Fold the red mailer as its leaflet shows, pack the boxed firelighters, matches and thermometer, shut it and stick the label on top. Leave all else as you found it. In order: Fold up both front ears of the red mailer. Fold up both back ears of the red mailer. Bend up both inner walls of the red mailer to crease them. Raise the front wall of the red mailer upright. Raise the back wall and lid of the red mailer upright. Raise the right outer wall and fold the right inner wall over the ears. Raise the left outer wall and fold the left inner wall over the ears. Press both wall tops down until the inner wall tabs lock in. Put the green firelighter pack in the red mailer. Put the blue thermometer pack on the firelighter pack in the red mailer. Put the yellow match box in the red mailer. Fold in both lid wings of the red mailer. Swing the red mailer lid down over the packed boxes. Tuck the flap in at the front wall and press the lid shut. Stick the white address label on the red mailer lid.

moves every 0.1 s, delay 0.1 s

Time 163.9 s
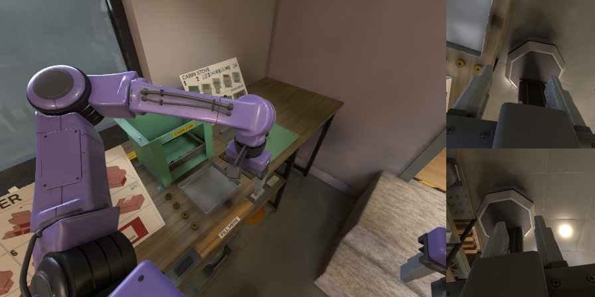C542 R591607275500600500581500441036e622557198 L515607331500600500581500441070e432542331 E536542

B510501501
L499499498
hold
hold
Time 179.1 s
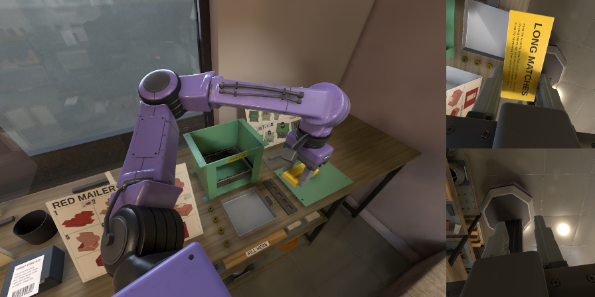C542 R600607243500600500557500418036e604557159 L549605329500600502554501416045e468550351 E555542

L494508479
hold
hold
L500500500499500500500
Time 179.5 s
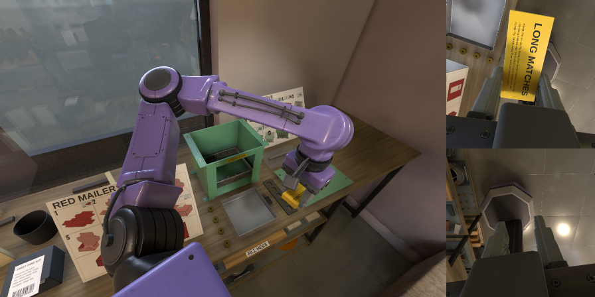C542 R600607243500600500557500418036e604557159 L547608322500600501557500418045e468549351 E555542

hold
hold
B498500499
B492500496
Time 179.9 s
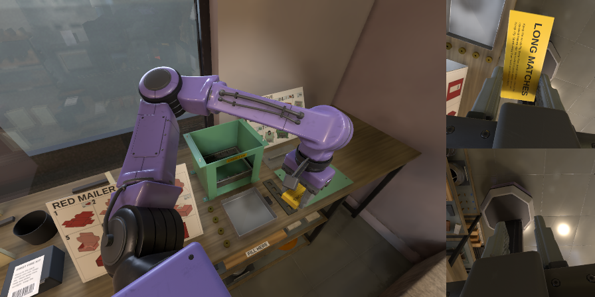C542 R600607243500600500557500418036e604557159 L547608322500600500557500418045e468549351 E555542

B483500492
B472500488
B463501484
B455501480
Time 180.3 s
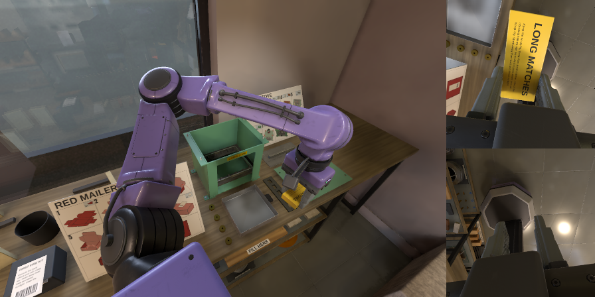C542 R600608243499600500557500418036e603557158 L546608322500600499557500418045e467549350 E555542

B448501477
B441501476
B436502472
L499499499 B432502469
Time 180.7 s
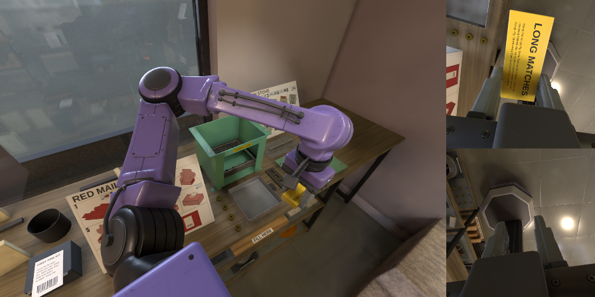C542 R600607243500600500557500418036e604557159 L547608322500600500557500418045e467549351 E555542

R498499498 L499499498 B429502469
B427502469
B426502468
B427502468
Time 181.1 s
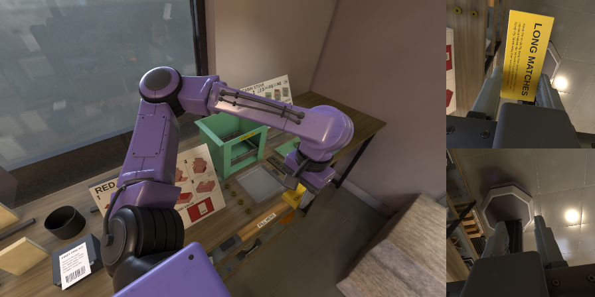C542 R600607243500600500557500418036e600557156 L547608322500600500557500418045e466549349 E555542

B430502469
B433502471
B438502473
B444501476
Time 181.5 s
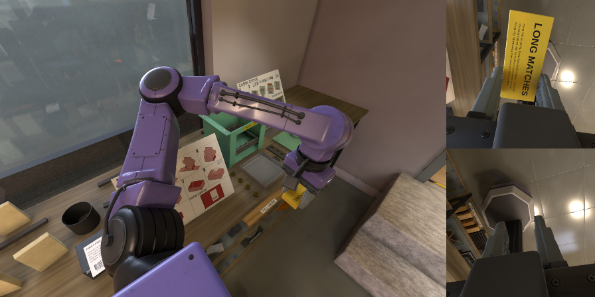C542 R600607243500600500557500418036e601557157 L547608322500600500557500418045e467549350 E555542

B451501479
B458501482
L501501502 B467501485
R502501502 B476501490
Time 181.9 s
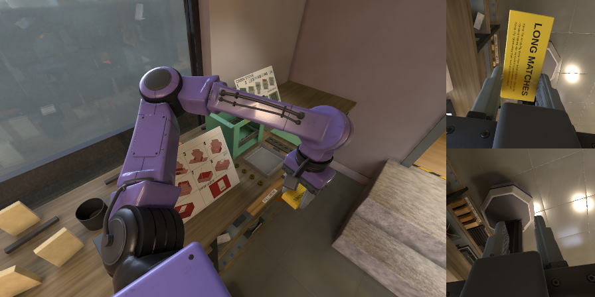C542 R600607243500600500557500418036e603557158 L547608322500600500557500418045e468549351 E555542

B486500495
B494500499
B495500506
B489500514
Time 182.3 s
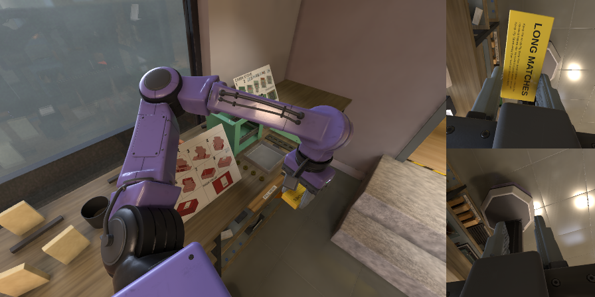C542 R601607243500600500557500418036e604557160 L547608322500600500557500418045e468549351 E555542

B481500525
L495498498 B473500536
R495497498 L494497498 B466499546
B460498555
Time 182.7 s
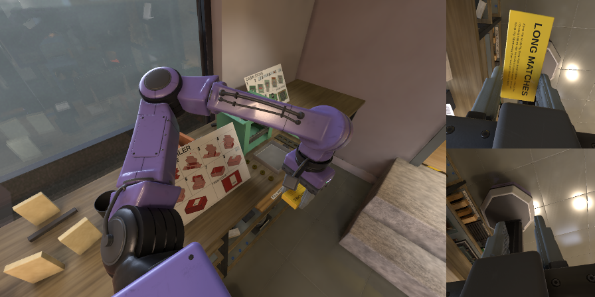C542 R600608243499600500557500418036e603557160 L547608322500600500557500418045e463549349 E555542

B455498563
R500500501 L499500500 B450497568
B445496574
B441496580
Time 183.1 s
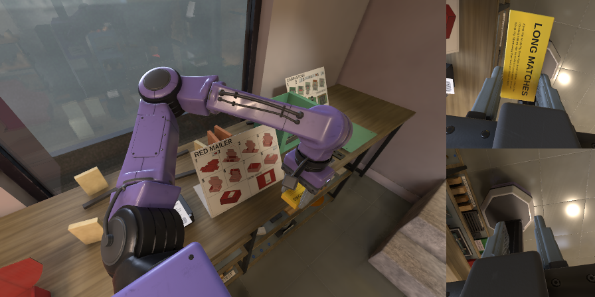C542 R600607243499600500557500418036e603556161 L546608322500600500557500418045e461549348 E555542

L497499499 B438495583
R498499499 B436495585
B435494587
B435494586
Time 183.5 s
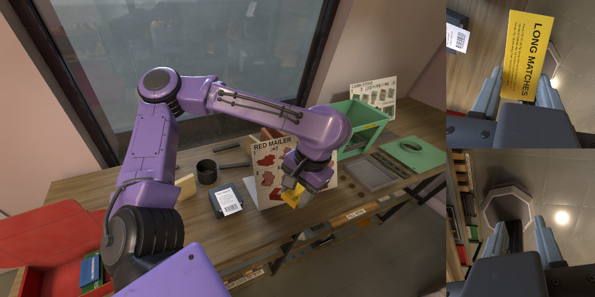C542 R600607243500600500557500418036e604557159 L546608322500600500557500418045e468550351 E555542

B436494585
B437495580
B440495577
B443496573
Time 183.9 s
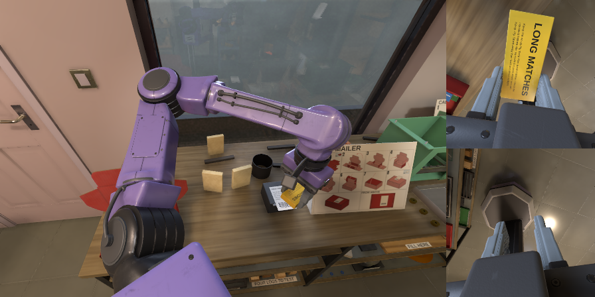C542 R600607244500600500557500418036e604556161 L546608322500600500557500418045e462550348 E555542

B447496569
R502501499 B452497562
L502500499 B458497555
B464498546
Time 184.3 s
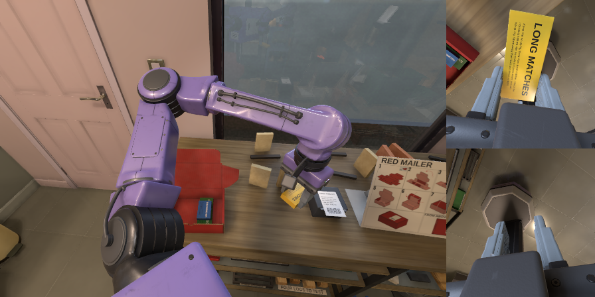C542 R600607244500600500557500418036e605556160 L546608322500600500557500418045e468550351 E555542

B471498537
L503500500 B478498528
R502501499 B485499519
B492499509
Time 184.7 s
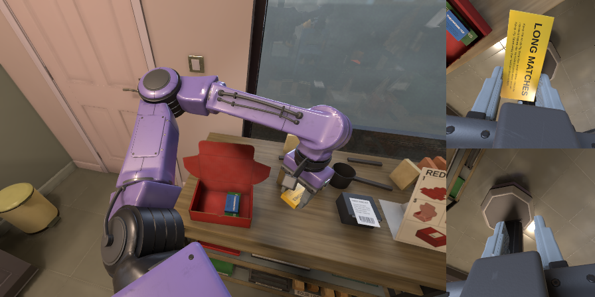C542 R601607244500600500557500418036e605557160 L547608322500600500557500418045e468550351 E555542

L503500500 B498499507
B502499515
B502499529
R500500502 L499501501 B502499542
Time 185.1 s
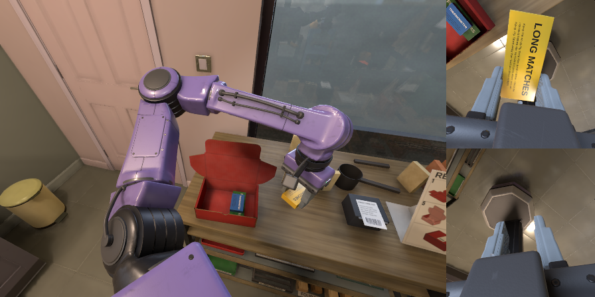C542 R600608243500600500557501418036e605557161 L547608322500600500557500418045e466549351 E555542

B503499553
L496500501 B504499561
B504499569
R501500501 B504499575
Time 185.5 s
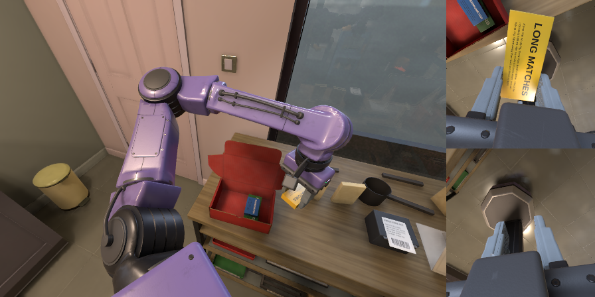C542 R600607243500600500557500418036e606557162 L547608322500600500557500418045e465549350 E555542

B505499580
B505499583
B505499584
L499500501 B505499582
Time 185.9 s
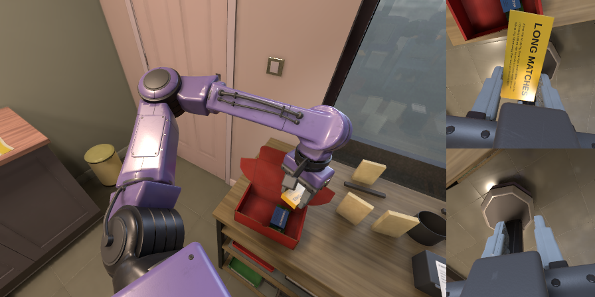C542 R600607244500600500557500418036e606556163 L546608322500600500557500418045e464549350 E555542

B505499578
B505499572
L500499499 B504499565
B504499556
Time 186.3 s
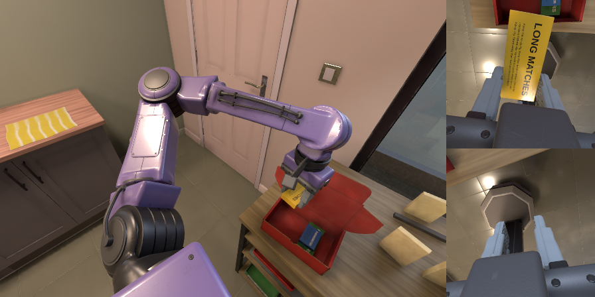C542 R600607244500600500557500418036e604556160 L546608322500600500557500418045e468549351 E555542

B503499545
B503499532
R500500498 L501500499 B502499519
hold
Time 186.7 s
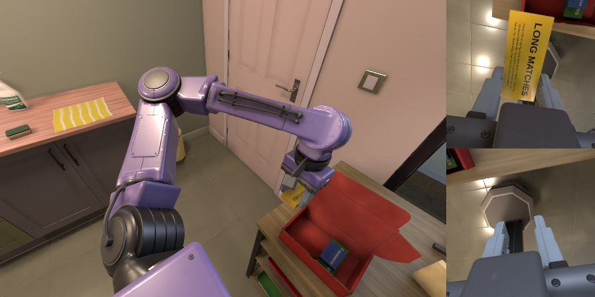C542 R600607243500600500557500418036e605556160 L546608322500600500557500418045e467549351 E555542

R501500497 L502500498
hold
hold
hold
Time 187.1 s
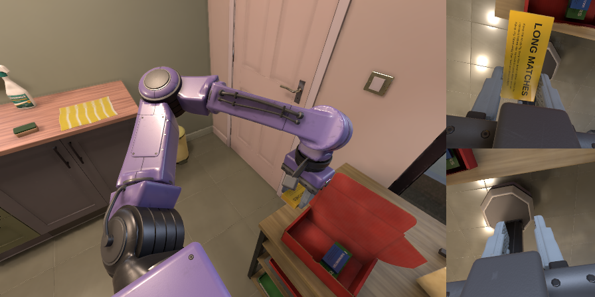C542 R600607243500600500557500418036e604557159 L547608322500600500557500418045e468549351 E555542

hold
B500500500 E497501
E479502
E449504
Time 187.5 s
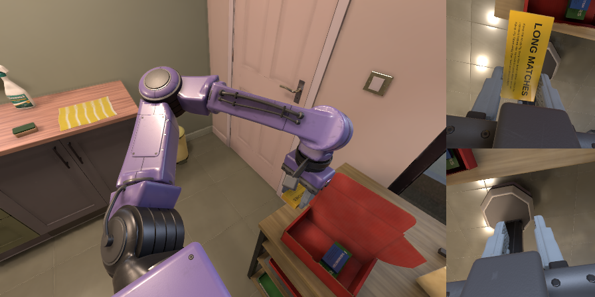C542 R600607244500600500558500418036e604557160 L546608322500600500558500418045e467549351 E555542

E413506
E382508
E363510
E359510
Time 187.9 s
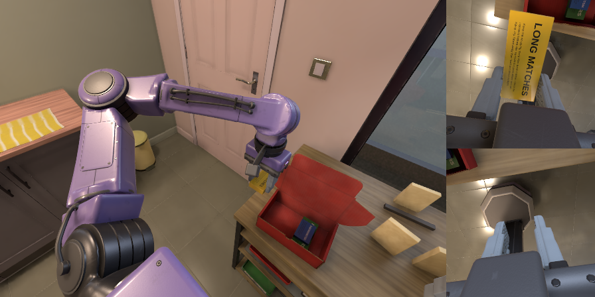C543 R593607271500600500578500438036e620556192 L519608332500600500578500437045e436549337 E539543

E371510
E397508
E433505
hold
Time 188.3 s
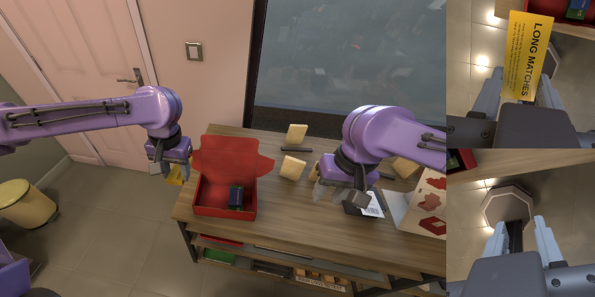C545 R555606317500600500600500492036e622555266 L460607326500600500600500492045e387548284 E505546

hold
hold
hold
hold
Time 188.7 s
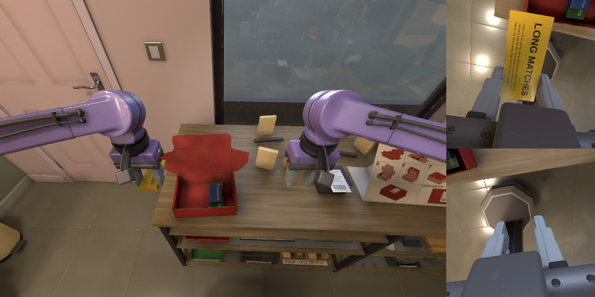C546 R548606321500600500600500500036e619555276 L453607323500600500600500500045e383548275 E500546

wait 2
R500502500 L500502500
R500507500e500507500 L500507500e500507500
R500514500e500514500 L500513500e500514500
R500521500e500522500 L500520500e500522500
R500526500e500526500 L500526500e500526500
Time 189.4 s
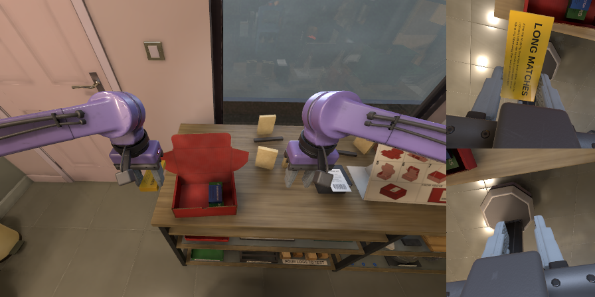C546 R548606321500600500600500500036e619556276 L453607323500600500600500500045e383549275 E500546

R500532500e500529500 L500532500e500529501
R500533500e501530500 L500533500e500529501
R500531500e500528500 L500531500e500528500
R500529500e500528500 L500529500e500528500
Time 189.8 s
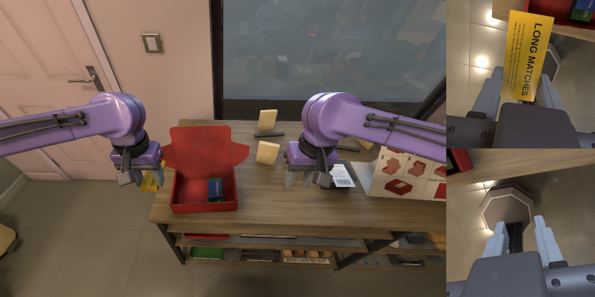C546 R548608321500600500600500500036e619557276 L453608323500600500600500500045e383550275 E500546

R500528499e500528500 L500528500e500528500
R500527499e500528500 L500527499e500528500
R500526500e500527500 L500526500e500527500
R500527500e500527500 L500527500e500527500
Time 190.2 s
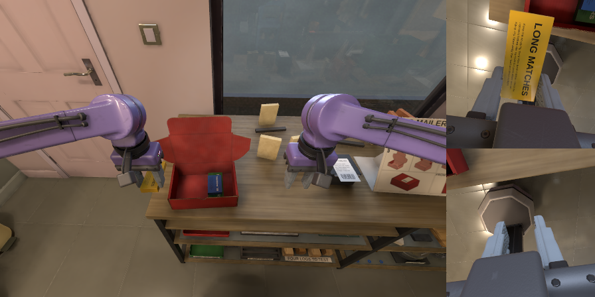C546 R548608321500600500600500500036e619557276 L453608323500600500600500500045e383550275 E500546

R500527500e500527500 L500527500e500527500
R500527500e500527500 L500527500e500527500
R500526500e500527500 L500526500e500527500
R500525500e500527500 L500525500e500527500
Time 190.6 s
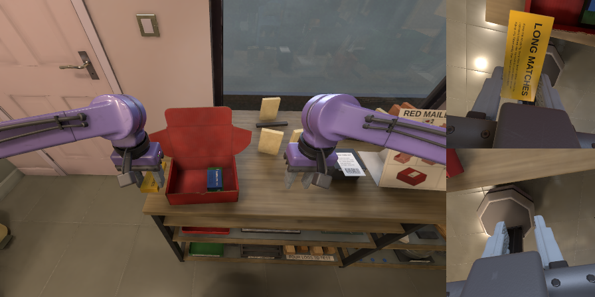C546 R548608321500600500600500500036e619557276 L453609323500600500600500500045e383550275 E500546

R500525500e500527500 L500525500e500527500
R500526500e500527500 L500526500e500527500
R500528500e500527500 L500527500e500527500
R500526500e500526500 L500526500e500526499
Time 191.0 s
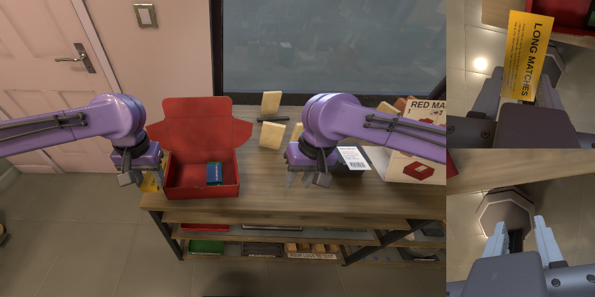C546 R548607321500600500600500500036e619557276 L453608323500600500600500500045e383550275 E500546

R500522500e500525499 L500522499e500525499
R500515500e499519499 L500515499e500520499
Re499511500 L500508500
R500503499 L500503500
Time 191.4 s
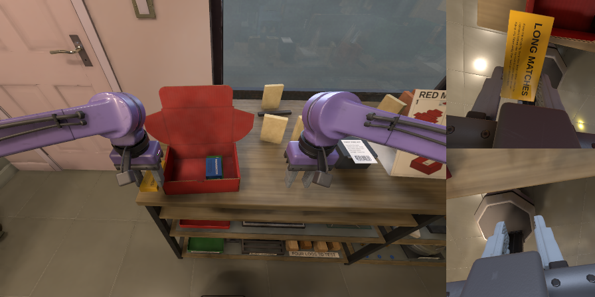C546 R548606321500600500600500500036e619556275 L453607322500600500600500500045e383548275 E500546

hold
hold
hold
L510500514502499500500
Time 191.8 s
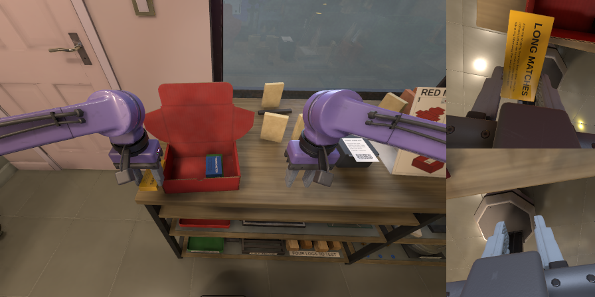C546 R548606321500600500600500500036e619555275 L453607323500600500600500500045e383548275 E500546

L520500529503499501500
L532500547505498501500
L538501556506497501500e544492539
L540511559508497501500e545500540
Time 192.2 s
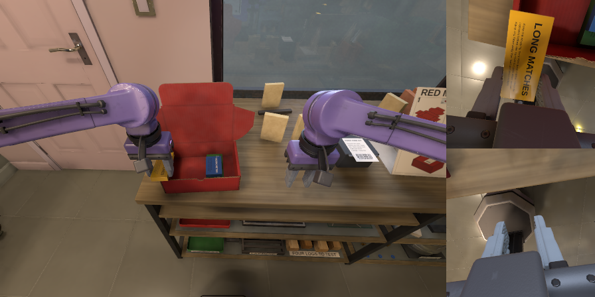C546 R548606321500600500600500500036e619555275 L461607335499600504600501502045e393544284 E500546

L537524554508497501500e543509538
L527544540507498501500e530518531
L516559524e518525524
L507565510e507528517
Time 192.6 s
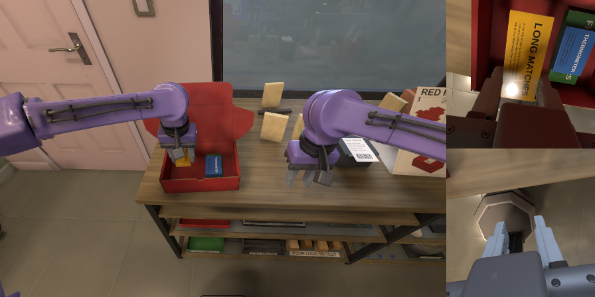C546 R548606321500600500600500500036e618555275 L471618350497599511600503505045e405549295 E500546

L502562503e503527513
L500550500e501522509
L500538500e500517506
L500522500
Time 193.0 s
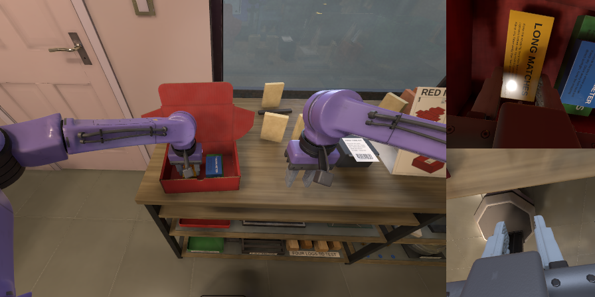C546 R548606321500600500600500500036e619555275 L472636350497599512600502505045e407557299 E500546

R500500500 L500510500501500499516
hold
hold
hold
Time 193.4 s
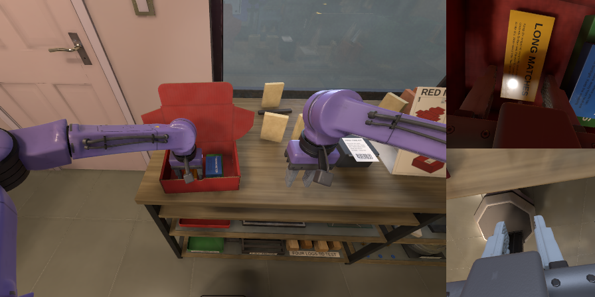C546 R548606321500600500600500500036e619555275 L472639351498599512600501505061e406558300 E500546

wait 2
R499497518510495503500 L500480500
R497494536520490505500 L499459500501500500500
R496491553530485508500 L497435501508504499500e485473481
R496490560535482509522 L490426502516509497497e470476471
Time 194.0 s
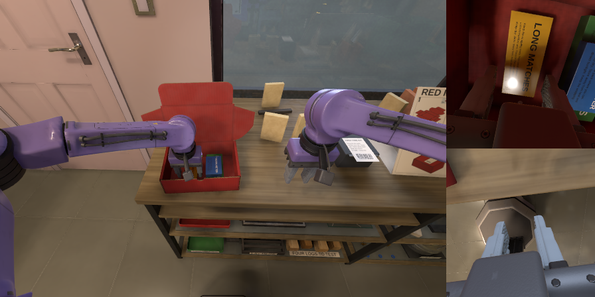C546 R547605328496599512600503506036e620558275 L471631351498599513600501505061e405553297 E500546

R496489564537481510500 L472430508525514495500e450491459
R496488565538481510500 L451443514530516494500e434510447
R495488566538481510500 L433460520532517494500e427532437
R495488566538481510500 L423471523533518493500
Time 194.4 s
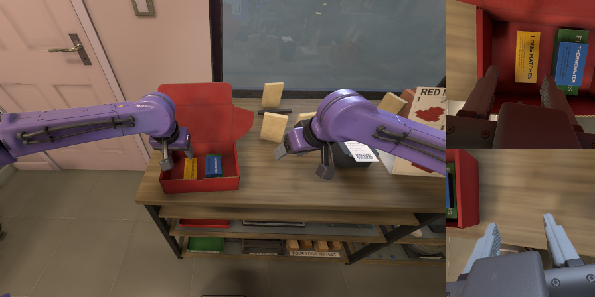C546 R546602349479585548595507530058e624566272 L461609354508591540599496489058e385554281 E500546

R495488566538481510500 L419478525534518494500
R496489564537482510500 L419481525534518494500
R492492561527487507500e493516515 L421482524533518494500
R488496556e483510529 L425483524531517494500
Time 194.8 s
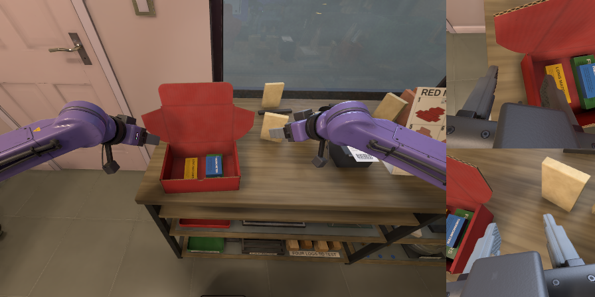C546 R544598371458557571586500551058e625572272 L435601362526569567594497466058e368570256 E500546

R482498549506497502500 L447487534524511496500
R479500540 L475493544
R484501526 L502497547
L516499542
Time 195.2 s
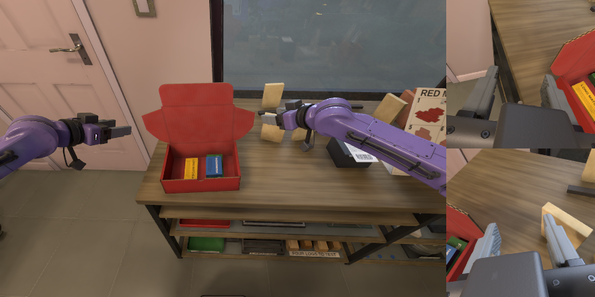C546 R539597386454550573584498555058e618574283 L419598374539549578589502455058e368573255 E500546

L515499527
hold
hold
L502500501
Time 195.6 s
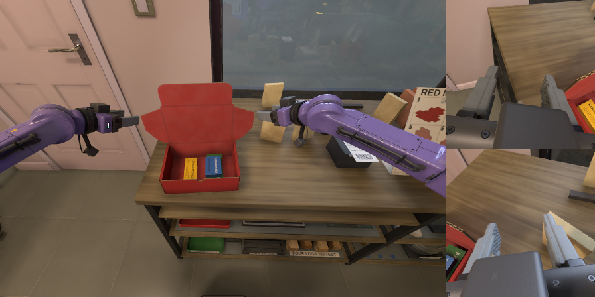C546 R537598388454549574584498554058e617574283 L423598382538549578589502455058e370570261 E500546

hold
hold
R491500499 L510500499
R482499496 L518500497500501500500
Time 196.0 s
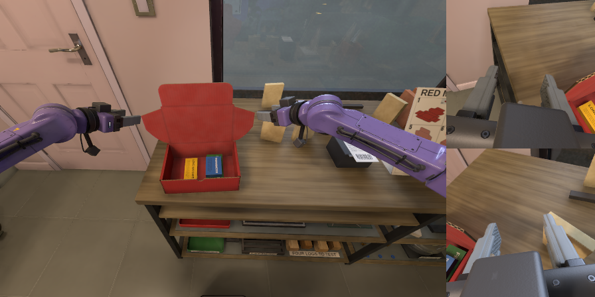C546 R537598388454549574584498554058e617574283 L423598383538549578589502455058e370569262 E500546

R480500489500497499500 L521500490500503500500
R485501482500493499500 L517501484500507501500
R487502478500487499500 L515501479500513501500
R483502477500481499500 L519501479500519501500
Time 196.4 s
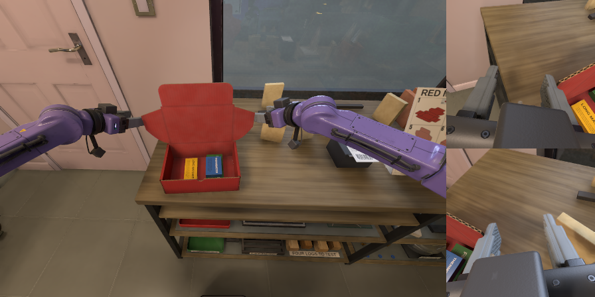C546 R532598385451550572582497558057e617573283 L429598379541549577587503451057e370570260 E500546

R478502480500475499500e499509502 L524502483500525501500
R474503484500470498500 L528502487499530502500e504504512
R475503487500467498500 L526503490499533502500e507506520
R476501488500465499500 L525501491500536502500
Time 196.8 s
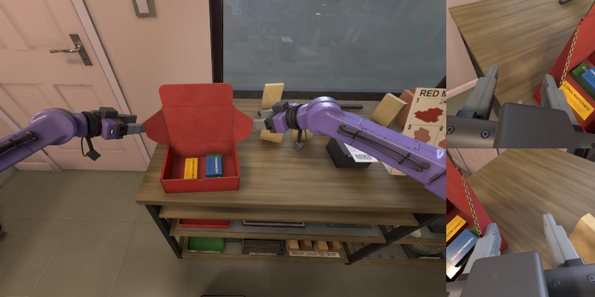C546 R526598378434551556562496578057e616577285 L435598374560551562570504429057e370571263 E500546

R477500490500463499500 L524500492500537501500
R476500491500463499500 L525500494500537501500
R476499494500464499500 L525499497500536501500
R475499494500466499500 L526499498501534501500
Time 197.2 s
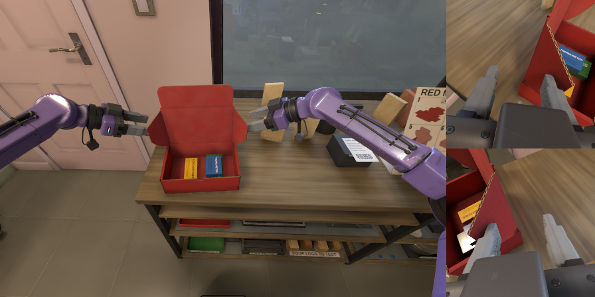C546 R519598375418553524526495596057e607581293 L443598371579552533536505407058e376571274 E500546

R475499495500473500500 L525499499500526501500
R477499497501482500496 L523499500500518500497
R479499500501491500500 L520499503500509500500
R481499503500496500487 L519499505500504500488
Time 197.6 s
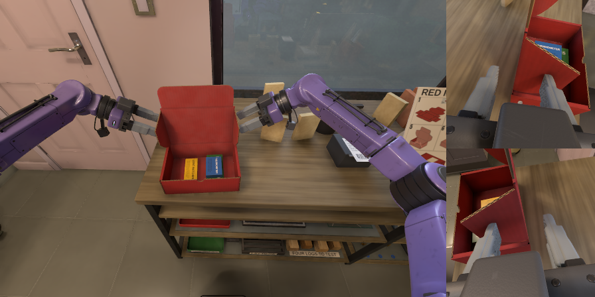C546 R512598374415553501498495600055e597581299 L450598370584553510508505400055e383571283 E500546

R484499503500499500500 L516499505
R487500503500500500480 L512500504500500500480
R491500501 L509500502
R494500500500500501490 L507500500501499500477
